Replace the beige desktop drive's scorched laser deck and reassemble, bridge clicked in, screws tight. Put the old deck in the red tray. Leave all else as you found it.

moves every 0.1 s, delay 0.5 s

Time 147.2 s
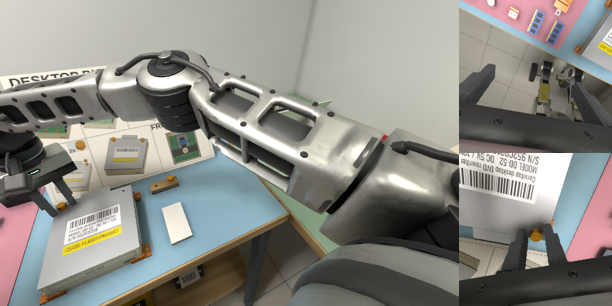C538 R411587314500600500459500409024e483524313 L398537251500600500576500565110e402484179 E460538

R500501500500440500500
R500500500500439500500
R500500500500439500500
R500500500500439500500
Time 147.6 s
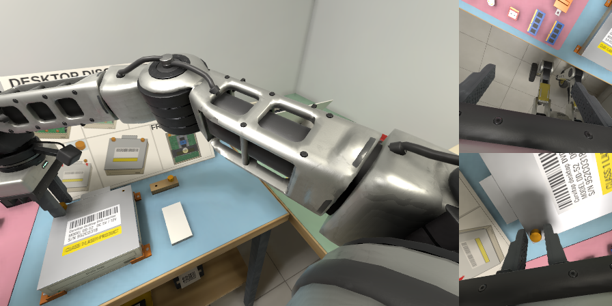C538 R411587314500600500546500411024e483525314 L398537251500600500576500565110e402484179 E460538

R500500500500439500500
R500500500500440500500
R500500500500440500500
R500500500500439500500
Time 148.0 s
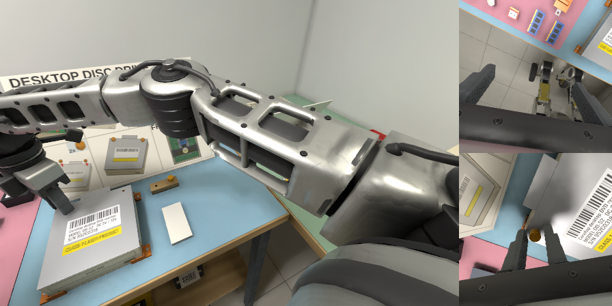C538 R411587314500600500598500480024e483527314 L398537251500600500576500565110e402484179 E460538

R500500500500443500484
R500500500500464500500
hold
R500500500500498500500
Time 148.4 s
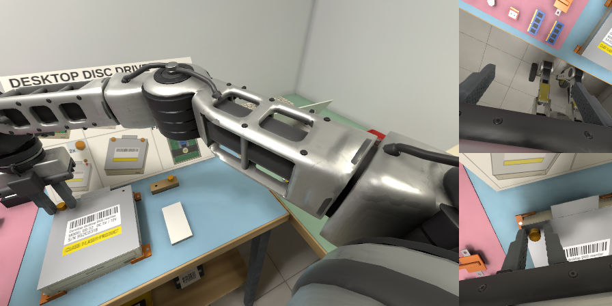C538 R411587314500600500577500563024e483528314 L398537251500600500576500565110e402484179 E460538

R500500500500504500500
R500500500500525500500
R500500500500547500500e500494499
R500500500500558500500
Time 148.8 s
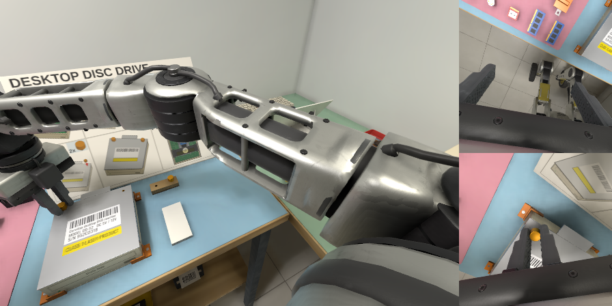C538 R411587314500600500523500597014e483529314 L398537251500600500576500565110e402484179 E460538

R500500500500560500500
R500500501500561500500
R500500501500561500500
R500500501500561500500
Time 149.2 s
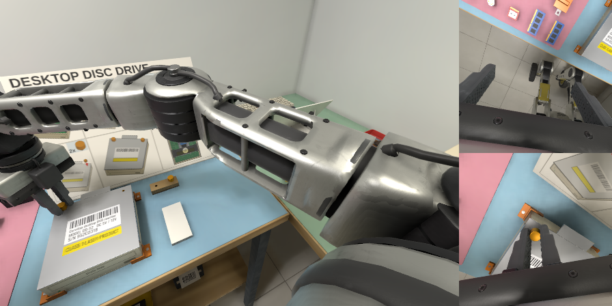C538 R411587314500600500545500589014e483528314 L398537251500600500576500565110e402484179 E460538

R501500501500561500500
R501500501500561500500
R501500501500561500500
R501500501500561500500
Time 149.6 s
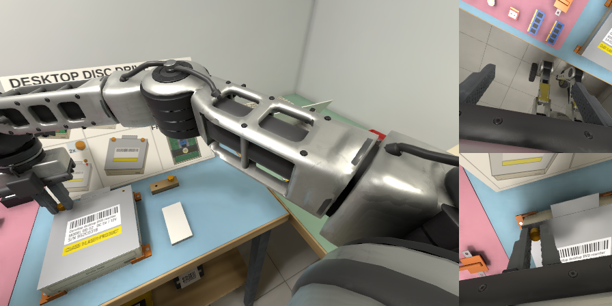C538 R411587314500600500598500521014e483527314 L398537252500600500576500565110e402484179 E460538

R501500500500561500500
R501500500500560500500
R501500500500560500500
R501500500500561500500
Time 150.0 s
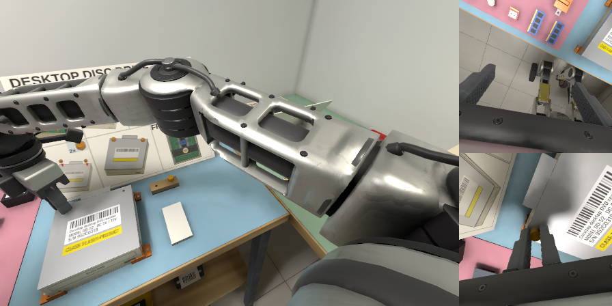C538 R411587314500600500578500437014e483526314 L398537252500600500576500565110e402484179 E460538

R501500500499561500500e500494499
R501500500499560500500
R501500500500560499500
R501500500500561499500
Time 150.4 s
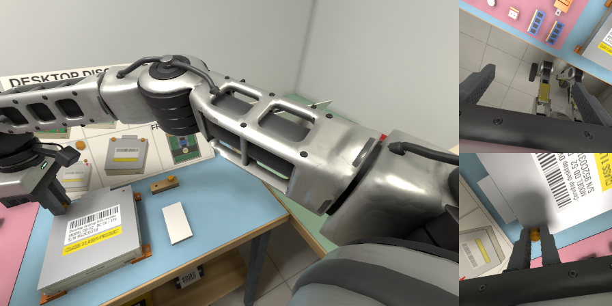C538 R411587314500600500501500400014e483525313 L398537251500600500576500565110e402484179 E460538

R501500500500561499500
R501500500500561500500
R501500500500561500500
R500500500499561500500
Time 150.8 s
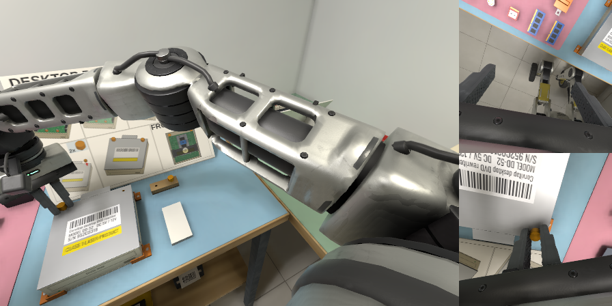C538 R411587314499600500423500437014e483522313 L398537251500600500576500565110e402484179 E460538

R500500500499560500500
R500500500500560500500
R500500500500557500500
R500500500500536500500
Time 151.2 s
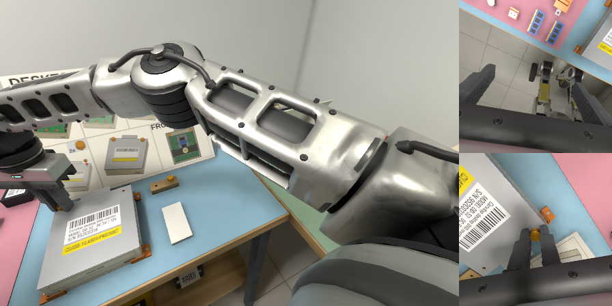C538 R411587314500600500402500521014e483521312 L398537252500600500576500565110e402484179 E460538

R500500500500513500500
hold
hold
R500500500500500500510
